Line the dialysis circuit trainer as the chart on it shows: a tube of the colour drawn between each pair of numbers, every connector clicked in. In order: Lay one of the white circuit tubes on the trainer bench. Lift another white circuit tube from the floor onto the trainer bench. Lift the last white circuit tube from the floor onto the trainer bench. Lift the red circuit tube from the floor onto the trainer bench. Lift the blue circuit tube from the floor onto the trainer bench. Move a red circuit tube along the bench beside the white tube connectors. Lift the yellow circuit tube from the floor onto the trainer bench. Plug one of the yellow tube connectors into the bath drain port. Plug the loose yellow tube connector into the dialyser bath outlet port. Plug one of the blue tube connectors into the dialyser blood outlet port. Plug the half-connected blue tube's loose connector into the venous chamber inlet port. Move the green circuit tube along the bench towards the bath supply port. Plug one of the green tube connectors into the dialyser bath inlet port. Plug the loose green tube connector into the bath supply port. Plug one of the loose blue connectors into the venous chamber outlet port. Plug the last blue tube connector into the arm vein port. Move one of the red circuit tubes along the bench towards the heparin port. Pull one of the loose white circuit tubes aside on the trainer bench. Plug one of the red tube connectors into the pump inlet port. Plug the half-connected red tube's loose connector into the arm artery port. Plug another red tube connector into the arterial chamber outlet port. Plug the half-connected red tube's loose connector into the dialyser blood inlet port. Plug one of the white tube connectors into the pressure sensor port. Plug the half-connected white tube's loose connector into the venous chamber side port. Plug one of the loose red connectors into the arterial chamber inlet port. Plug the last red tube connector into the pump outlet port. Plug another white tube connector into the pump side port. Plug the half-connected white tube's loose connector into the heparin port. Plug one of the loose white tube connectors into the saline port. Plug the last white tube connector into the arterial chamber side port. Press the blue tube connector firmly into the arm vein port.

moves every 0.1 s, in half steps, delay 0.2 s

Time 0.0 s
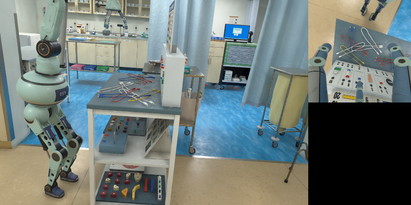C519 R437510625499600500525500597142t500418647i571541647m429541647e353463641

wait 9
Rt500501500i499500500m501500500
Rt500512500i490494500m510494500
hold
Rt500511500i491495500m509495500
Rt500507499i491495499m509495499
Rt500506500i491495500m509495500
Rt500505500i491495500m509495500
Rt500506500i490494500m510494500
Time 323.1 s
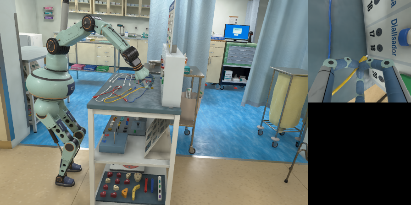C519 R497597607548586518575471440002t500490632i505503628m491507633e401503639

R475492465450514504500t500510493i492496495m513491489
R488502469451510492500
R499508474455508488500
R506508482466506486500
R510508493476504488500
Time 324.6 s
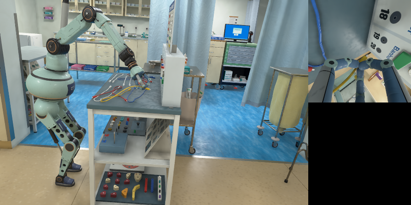C519 R493597594554570453558428460002t500490633i505503629m492507634e401496651

R525512496473506476500i495497496m511492491
R531514498470506474500t500509494i493496496m512491490
R534514500476506478500t500510493i492495495m513490489
R537514499483506486500t500511492i492495494m514490488
R533512499t500510493i493496495m512491489
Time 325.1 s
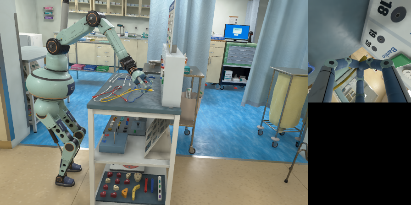C519 R500599592562547437541412475001t500490633i505503629m492507634e408505653

R526510499497500498500t500509494i494497496m511492491
Ri495497497
hold
R502498501
hold
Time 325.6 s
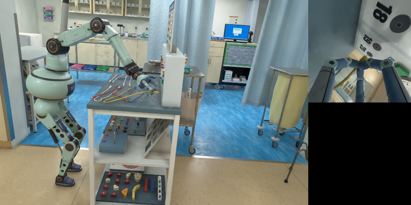C519 R506601592563540434536409479001t500490634i505503630m492507634e412511654

hold
R501500496
R503500492
R504498491
R505498489500502500500
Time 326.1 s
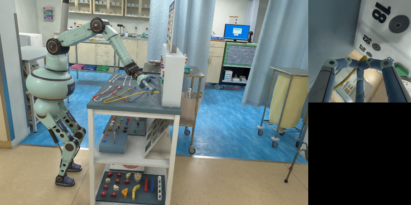C519 R507601592563540434536409480001t500491634i505503630m492507634e412512653

R506500487
R506500487500502500500
R506498487500504500500
R508498489500504500500
R511498491500504500500
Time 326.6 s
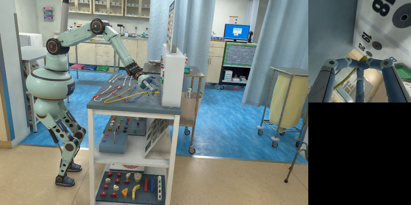C519 R508601588562540433536409479001t500491634i505503630m492507634e412513652

R512498494
R512500496
R511500498
R510500500
R509500501i494496496
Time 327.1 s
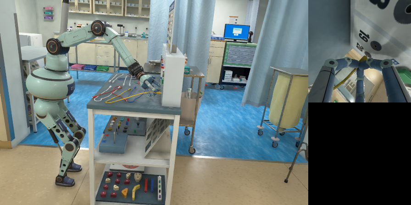C519 R511600586560540431535409478001t500490634i505503630m492507634e413516652

Rt500510493i493496495m512491489
Rt500511492i492495494m514490488
hold
hold
R510498500500496497500
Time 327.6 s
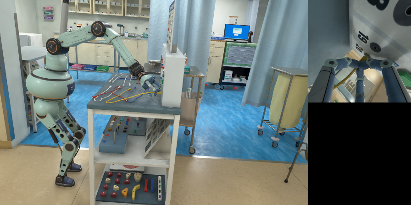C519 R512600587560540431535409478001t500490634i504503630m491507634e414516652

R513498499501492496500
R514498500499490494500
R516498502499492494500
R517498500499492494500
R517500500
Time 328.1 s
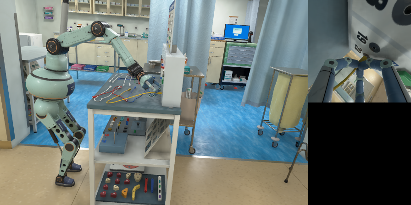C519 R512600586565538434534408480001t500490634i504502629m491506634e413517651

hold
hold
R507500500
R502500501
R499500502
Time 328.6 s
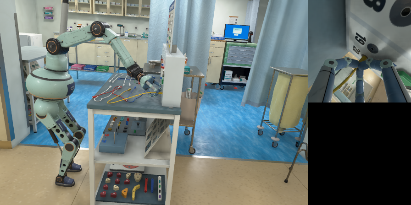C519 R513600587567537436533408481001t500490634i504503629m491506634e413517650

R496500502
R497500500500498500500
R497500500m514491488
Rt500510493i494496495m513491489
Rt500511492i492495494m514490488
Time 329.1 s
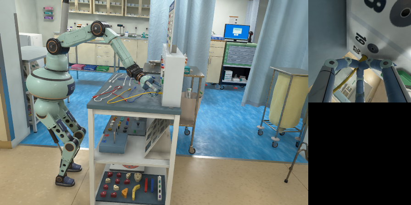C519 R513600587568537437533407481001t500490634i504503630m491507635e413516650

hold
Rt500506494i496497496m509493491
R499498502t500498497i505502500m500498495
Rt500491500i511506503m493502498
R497500500t500491500i511506503m492503499
R494500501t500492500m492503500
R492498501t500497500m496502501
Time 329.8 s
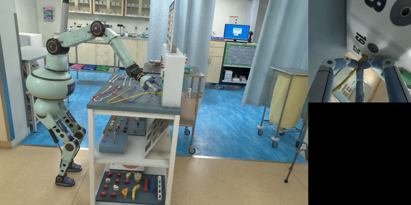C519 R513600587568537437533407481014t500484633i512507632m487508632e413516650

R488498504t500500499m499500500
R484496506t500501500
R480494511
R476490517
R465484522
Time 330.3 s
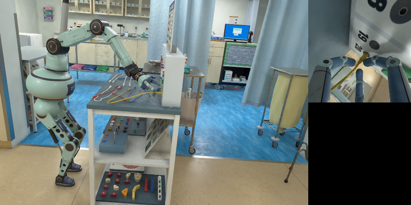C519 R509599588568537437533407481021t500482633i516509633m484509633e411512651

R454476526506504502500
R443472536523512506500
R438472542540520509500
R444476541546522511500
R456484535545520512500
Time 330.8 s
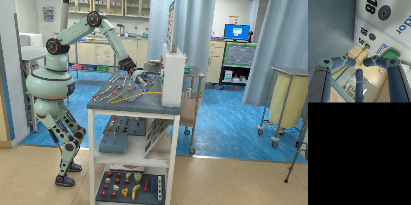C519 R496594596562549438534413465021t500482633i516509633m484509633e404497656

R468490528539518511500
R477492523533514509500
R482496519529512508500
R484496516525512506500
R482498514525512506500
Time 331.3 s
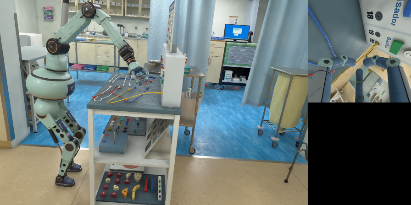C519 R487591604548572450533433434021t500482633i516509633m484509633e396488658

R482498514524510507500
R480498518527512507500
R479502519529514508500
R475502521535516510500
R471502526544520511500
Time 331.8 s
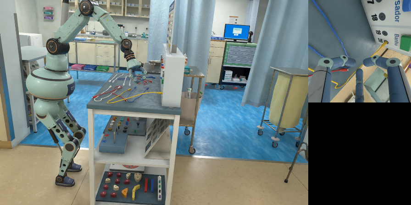C519 R481591609538585464528452417021t500482633i516509633m484509633e393485658

R468504531551522511500
R467506536554524514500
R466508537556524515500
R465512536557524513500
R465516536557524513500
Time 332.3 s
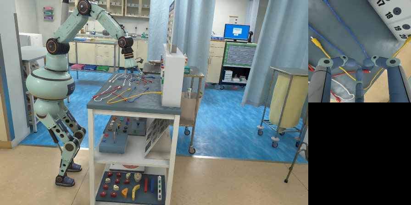C519 R472593618523597499511496401021t500482633i516509633m484509633e392485653

R462518539556526515500
R463524542553524515500
R463532545551522514500
R468538541544520511500
R474540533535516510500
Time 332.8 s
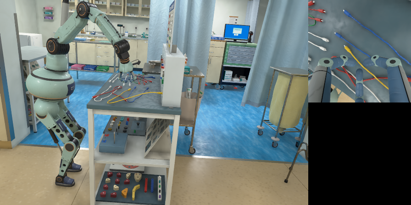C519 R462598631516590541487544411021t500482633i516509633m484509633e394491644

R484538526521510505500
R493532517510504503500
R497518510
hold
hold
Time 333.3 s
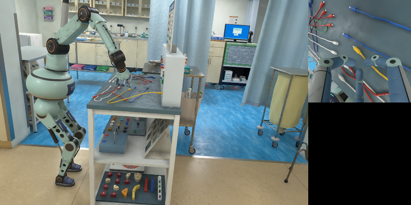C519 R459606637516582555478558421021t500482633i516509633m484509633e396496641

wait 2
R503502507
R508506516500502500500
R515512528500506500500
R516516533500508500500
R514524529500506500500
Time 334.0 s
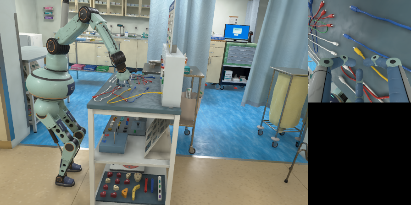C519 R460607640516582555477558422021t500482633i516509633m484509633e397496642

R509530519500506500500
R506530509
R502526504
R500520503
R500514500
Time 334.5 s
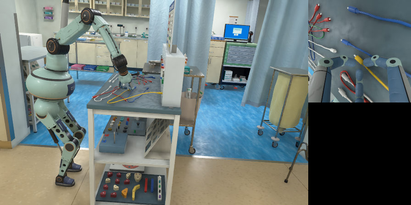C519 R463614645519582554473558423021t500482633i516509633m484509633e400500643

R500510500
Ri501502501
Ri501504502
Rm501501500
Rt500505500i497501502m505499500
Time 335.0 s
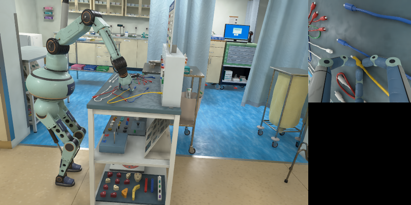C519 R463616645520582554473557423020t500482633i515506631m484508632e401500643

Rm505498500
Rt500505500i496500501
R499506504502500501500t500505500i495500500m504498500
Rt500502500i495500500m504498500
Rt500499500i495500501m502499500
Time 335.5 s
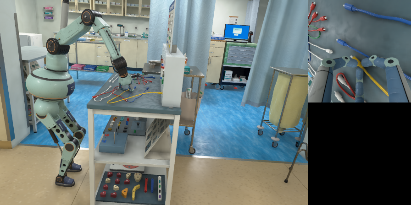C519 R463616645520582554473557422011t500487633i513505632m488507633e401500643

Ri496499501m500500499
Rt500499500i499502500m501499499
Rt500504498i495499496m506497496
Rt500505498i495499496m507496496
Rt500505498i494499496m508496495
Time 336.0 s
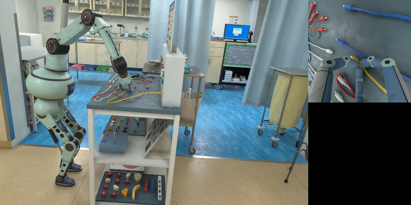C519 R463616645520582554473557423008t500487632i509503632m489506633e401500643

Rt500505498i493498496
Ri492498495m509495494
Rt500504498i491498494m510495493
hold
R502504501t500504498i490497493m511494491
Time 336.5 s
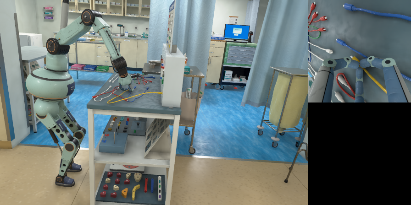C519 R463616645520582554473557423005t500490630i510503632m489506633e401500643

Rt500504499i489497493m512494492
R502496501i488497493m513494491
R502488501t500505498i487497492m513494490
R502478501t500505497m514493489
R502470497t500504498i488497493m513494491
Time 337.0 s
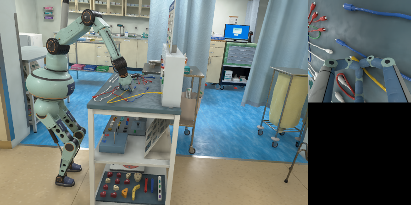C519 R463615645519582554472557423003t500493630i510501632m490504633e401500643

R505464493t500503499i489498494m511495492
R510462493
R511466491
R510476493
R506488495
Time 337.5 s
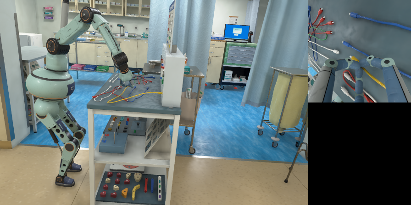C519 R465607644519582554473557423003t500493630i510501632m490504634e398496644

hold
hold
hold
R500486500
R502470497
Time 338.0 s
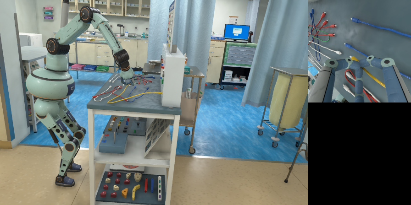C519 R466604643519582554473557423003t500493630i510501632m490504634e398496644

R505452489499506502500
R511442481496514502500
R518430471495526504500
R521426463494538505500
R522430462494544505500t500504498i488497493m512495491
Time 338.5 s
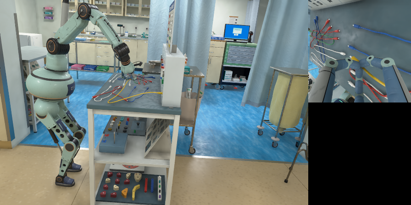C519 R468591639524583550463555425003t500493630i510501632m490504634e393489646

R525434461494548505500i487497492m513494490
R528438461493550503500t500506497i486496491m515493489
R529444462494550501500t500506496i485496490m515493488
R532446462497552500500
R535448461498554496500t500506496i485495489m516492487
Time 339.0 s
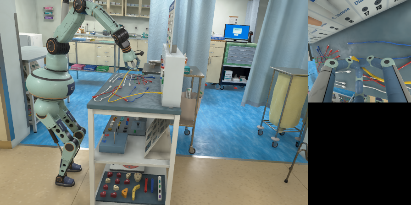C519 R475575629537587533435550443002t500493630i510501633m490504634e387482650

R538450463499552494500
R543452464500550493500
R553454464501550491500
R559458466501548491500
R565464470503542490500
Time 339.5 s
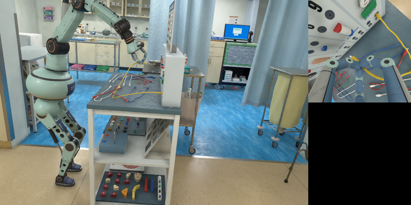C519 R488560617552585509417553484002t500494630i510501633m490504634e384479653

R569472478503534490500
R562484485500522493500
R550492491501512496500
R537496497t500505497i486496491m514494489
R526498499t500504498i488497493m512495491
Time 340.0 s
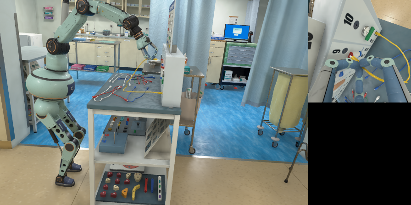C519 R503554611558582496419558506002t500494630i510501633m490504634e390484652

R513500499498500499500
hold
hold
hold
hold
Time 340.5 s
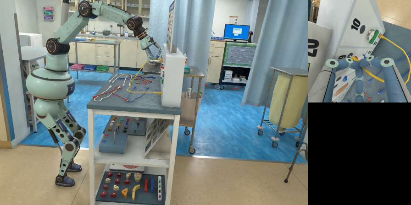C519 R508554611559581495419559507002t500494631i510501633m490504635e394488652

R500502503
R502506504
R503510507
R504512508500500503500
R504512508499500504500
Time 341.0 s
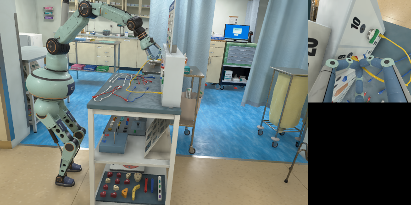C519 R508555612558581495419559507002t500494631i510501633m490504635e394488652

R507512507499500504500
R508510506
R511508505500500503500
R512506504
R512504501
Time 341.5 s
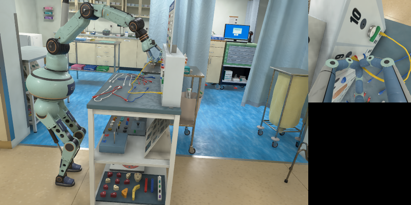C519 R510558614556583495417556507002t500494631i510501633m490504635e397491652

R510500500
R507500500i487496492m513494490
Rt500505497i486496491m514493489
Rt500506496i485495489m515492487
Ri484494489m516492487
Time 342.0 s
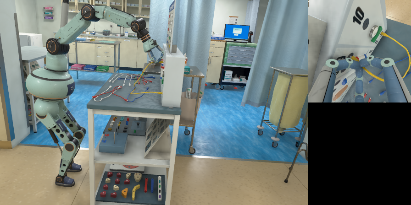C519 R512558614555583495417556507002t500494630i510502633m490505635e398492652

R504500501
hold
R507500500500500497500t500506496
R512500501499500492500
R513500502500500486500
